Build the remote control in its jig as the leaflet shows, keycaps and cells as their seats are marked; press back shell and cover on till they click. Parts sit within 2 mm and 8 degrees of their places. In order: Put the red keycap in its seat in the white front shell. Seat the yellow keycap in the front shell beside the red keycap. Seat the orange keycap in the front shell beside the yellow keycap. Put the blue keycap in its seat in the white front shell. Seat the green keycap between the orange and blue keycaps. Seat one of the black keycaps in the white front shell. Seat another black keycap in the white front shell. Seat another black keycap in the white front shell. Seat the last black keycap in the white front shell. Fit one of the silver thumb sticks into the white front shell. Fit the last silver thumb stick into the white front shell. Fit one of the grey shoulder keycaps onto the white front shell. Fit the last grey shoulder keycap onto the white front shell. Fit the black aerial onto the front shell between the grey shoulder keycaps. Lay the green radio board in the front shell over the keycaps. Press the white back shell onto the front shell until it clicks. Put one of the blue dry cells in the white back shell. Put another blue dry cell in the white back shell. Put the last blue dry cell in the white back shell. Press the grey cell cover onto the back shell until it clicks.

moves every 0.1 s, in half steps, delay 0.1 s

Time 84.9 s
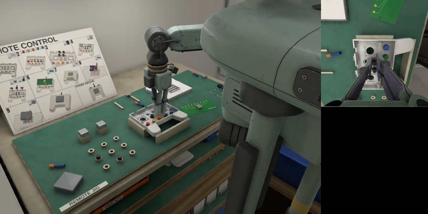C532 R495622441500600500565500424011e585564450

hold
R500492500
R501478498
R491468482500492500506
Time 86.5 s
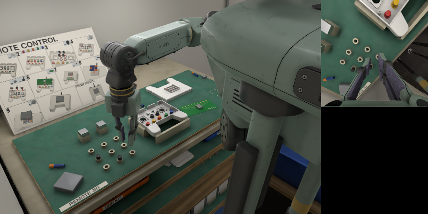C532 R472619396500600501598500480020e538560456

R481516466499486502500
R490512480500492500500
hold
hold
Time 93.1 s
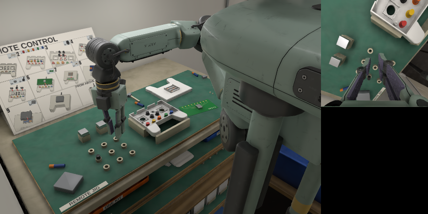C532 R461620405502600501596498471020e534562456

R461510443498474504500
R475506464498482504500
R485504480499490502500
hold
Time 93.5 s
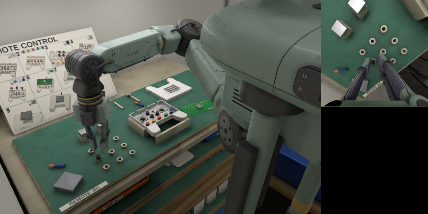C532 R452622392500600500600500491020e519564453

hold
hold
hold
hold
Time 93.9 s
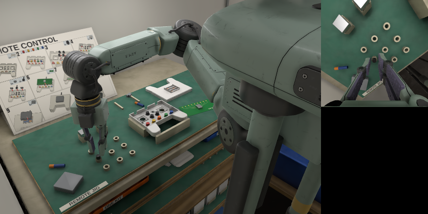C532 R451622391500600500600500493020e518564452

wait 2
R500506500
R498514499
R498518499
R500516500
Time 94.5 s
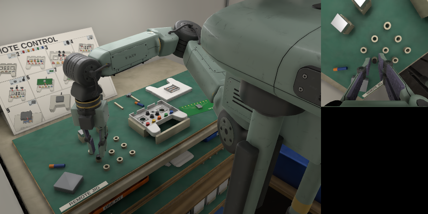C532 R451624391500600500600500492020e518564452

R501512498
R500508500
hold
hold
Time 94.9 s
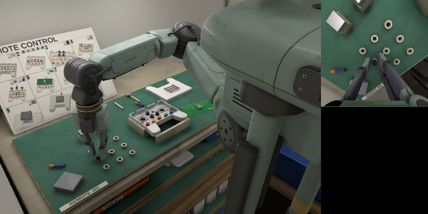C532 R451626391500600500600500492020e518565452

R500500500500500500489
hold
hold
hold
R500498500
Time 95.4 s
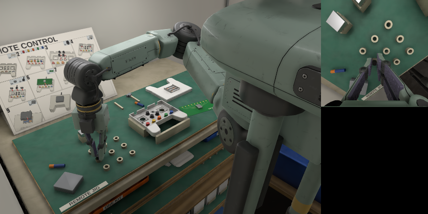C532 R451627391500600500600500492012e518565453

R500486500
R504474506500502500497
R520470527500512500500
R538474550500522500500
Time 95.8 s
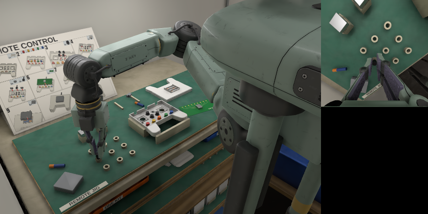C532 R451624392500600500600500492011e518564452

R552480567499528497500e582496519
R555482575499530497500e589502518
R558482579499532497500e593502514
R558482577500532496500e590500508
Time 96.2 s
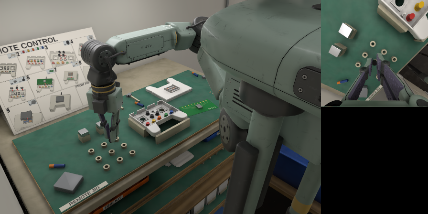C532 R461619405501600500596499473011e535563456

R558482577498532495500
R557484576498530495500
R555488575499530497500
R556492578499532497500
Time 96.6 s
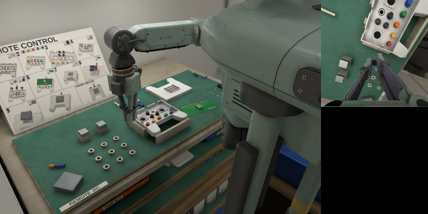C532 R473615421503600498588496452011e554563457

R558498579499532497500e576512490
R556506573499532497500
R547514563499526497500
R537518551499522497500
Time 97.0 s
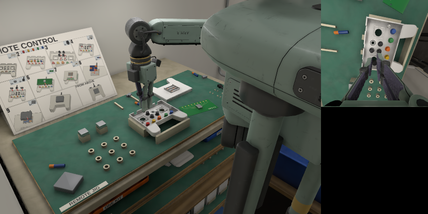C532 R485615438503600496574495433011e571565455

R524520534499514497500
R515520519501508498500
R507512508
hold
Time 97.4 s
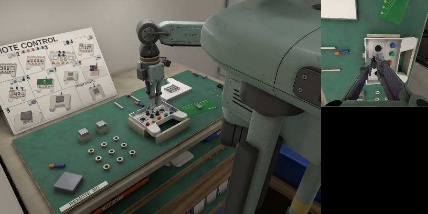C532 R491619446504600494566493425011e578567454

hold
R498500499
hold
hold
